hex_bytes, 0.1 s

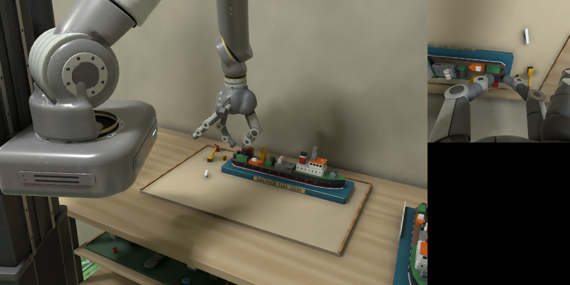R 76 464 1117, 8 99 12, -89 1 46, 18, tips 0 -22 176, 30 125 157, 0 19 178, -30 124 157. Base. Camera 567, 0 39 92, 100 -1 0

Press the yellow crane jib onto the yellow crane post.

7BE8E38187FA92C799E1B800800800800800800800800800800800800800800800
